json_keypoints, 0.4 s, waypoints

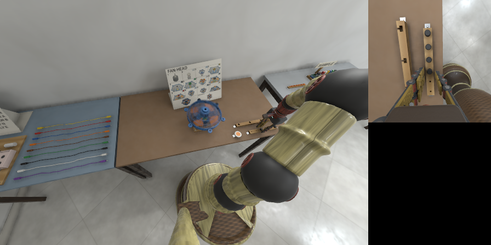R 361 -416 45, 1 0 -100, -100 -5 -1, 31. Base. Camera 42 177 793, 51 -8 -86, -15 -99 0
{"arm": {"points": [360.5, -416.6, 164.7, 386.8, -414.9, 44.9, 336.1, -417.6, 44.5]}, "base": [0.0, 0.0, 0.000]}

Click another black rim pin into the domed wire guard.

{"arm": {"points": [360.4, -416.3, 159.6, 386.8, -414.7, 39.8, 336.1, -417.4, 39.3]}}
